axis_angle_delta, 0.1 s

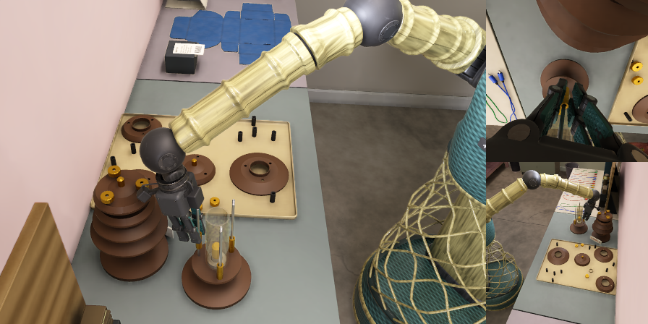R 948 -162 956, -15 16 -98, -74 -67 0, 14. Base. Camera 1189 420 1765, -39 -62 -69, -87 49 5

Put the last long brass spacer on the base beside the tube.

position: -0.1 0.0 -3.0; rotation: -0.59 -0.78 0.19 0.2; gripper: 0.9
base: 0.0 0.0 0.0
